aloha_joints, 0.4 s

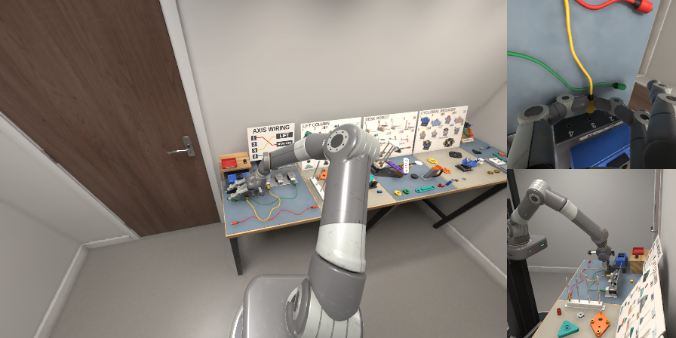R joints 21 52 39 101 -16 41 -102, 595 203 871, -5 43 -90, -21 88 43, 6, tips 0 -16 158, 30 103 173, 0 13 161, -30 103 173. Torso joints 782. Camera 22 158 1653, 71 0 -71, 1 -100 0
[0.360, 0.901, 0.674, 1.762, -0.286, 0.711, -1.789, 0.04, 0.000, -0.016, 0.158, 0.030, 0.103, 0.173, 0.000, 0.013, 0.161, -0.030, 0.103, 0.173, 0.782]

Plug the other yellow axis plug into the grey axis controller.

[0.355, 0.905, 0.673, 1.755, -0.288, 0.711, -1.789, 0.00, 0.000, -0.008, 0.153, 0.030, 0.095, 0.176, 0.000, 0.001, 0.154, -0.030, 0.097, 0.175, 0.782]
